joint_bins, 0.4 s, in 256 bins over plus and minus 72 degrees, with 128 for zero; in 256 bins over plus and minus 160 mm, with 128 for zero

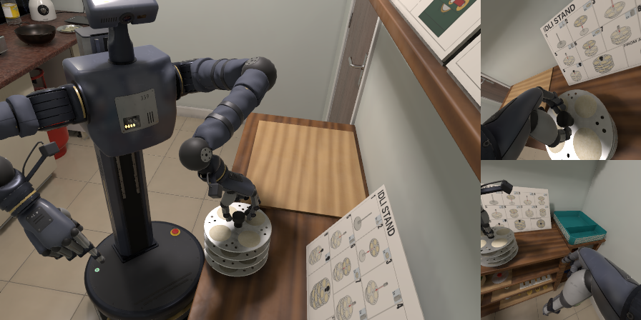R joints 118 84 -109 118 -81 52 -142, 483 -286 1022, -4 45 -89, 100 8 0, 64, tips 17 -7 125, 15 99 126, 6 44 74, -10 40 66, -21 37 55. L joints 111 6 -113 83 91 -102 140, 553 59 967, 0 0 -100, -35 -94 0, 35, tips 15 -21 124, 24 -72 125, 6 -72 126, -10 -40 66, -22 -39 60. Torso joints 629. Base. Camera 1060 -374 1617, -62 52 -58, 61 79 5

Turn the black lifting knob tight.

128 128 128 128 128 128 128 168 128 128 128 128 128 128 128 128 128 128 128 128 128 128 128 129 130 128 133 125 131 124 36 128 126 128 127 132 128 129 132 127 128 128 128 128 128 128 128 128 128 128
